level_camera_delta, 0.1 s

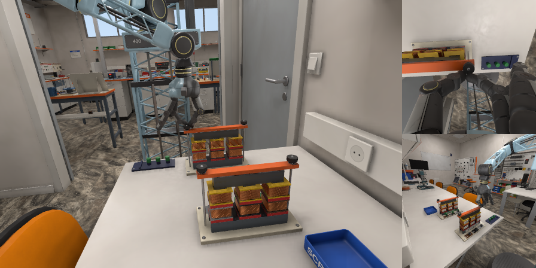R -70 235 788, -2 100 3, -100 -2 -1, 0, tips 0 -18 175, 30 103 173, 0 3 171, -30 103 174. Camera 430, -2 34 94, 100 6 0

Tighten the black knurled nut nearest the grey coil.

R500499482497537501511t500497501i500522483m500518508r500523482
